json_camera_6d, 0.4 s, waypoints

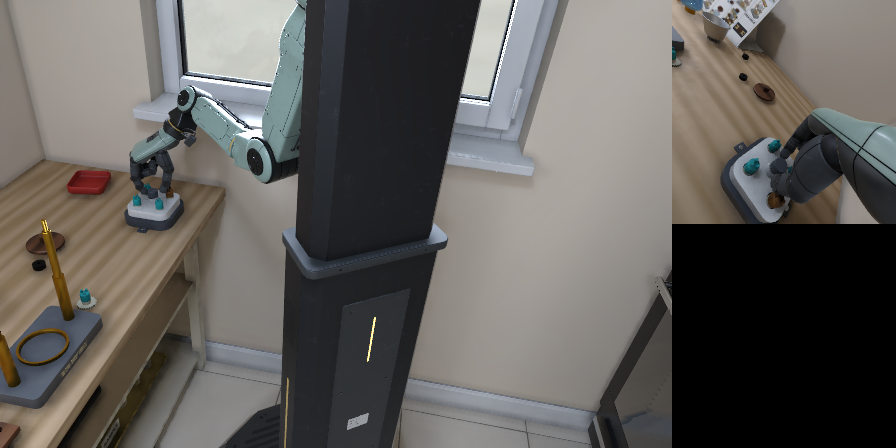R -485 -96 1426, -8 83 55, -98 3 -18, 16, tips 18 32 148, 20 81 151, 9 54 76, -14 52 68. Base. Camera 841, 8 -83 -56
{"arm": {"position": [-0.485, -0.096, 1.426], "rotation": [0.170, 0.558, -0.812, -0.983, 0.033, -0.183], "gripper": 0.016, "thumb": [0.018, 0.032, 0.148], "index": [0.020, 0.081, 0.151], "middle": [0.009, 0.054, 0.076], "ring": [-0.014, 0.052, 0.068]}, "base": [0.000, 0.000, 0.000]}

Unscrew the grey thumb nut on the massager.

{"arm": {"position": [-0.485, -0.096, 1.426], "rotation": [-0.333, 0.506, -0.796, -0.940, -0.247, 0.236], "gripper": 0.016, "thumb": [0.018, 0.032, 0.148], "index": [0.020, 0.080, 0.150], "middle": [0.009, 0.053, 0.079], "ring": [-0.014, 0.051, 0.071]}, "base": [0.000, 0.000, 0.000]}
